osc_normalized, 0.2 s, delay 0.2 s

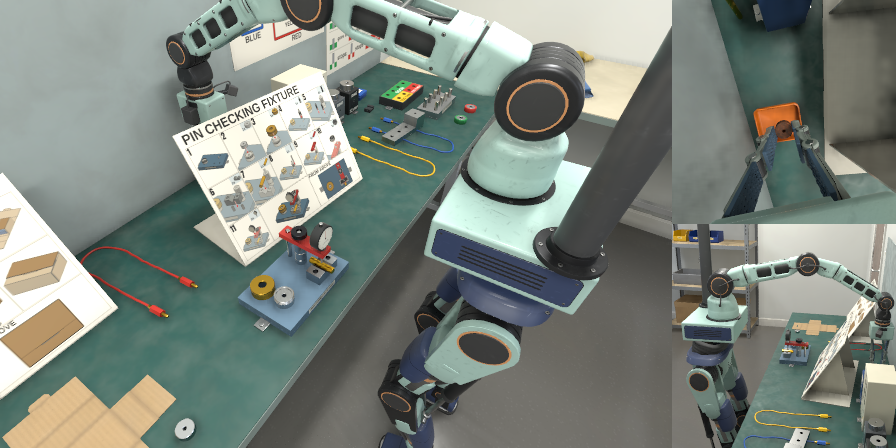R 703 28 78, 0 0 -100, -100 -1 0, 28. Base. Camera 14 589 636, 37 -63 -68, -86 -51 1

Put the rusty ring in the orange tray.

[0.022, 0.002, -0.081, -0.001, -0.001, -0.052, 0.72, 0.000, 0.000, 0.000]
